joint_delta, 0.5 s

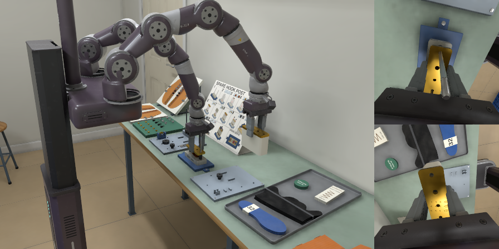R joints 18 45 17 79 1 38 -109, 507 -336 259, 0 1 -100, -100 -1 0, 39. L joints -28 64 32 62 0 22 118, 444 -17 75, 0 0 -100, -100 0 0, 39. Torso joints 916. Base. Camera -273 -1250 742, 44 82 -36, 88 -47 1

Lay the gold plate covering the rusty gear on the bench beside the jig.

R500493501505500500499461 L499463507528498503503461 B500500500
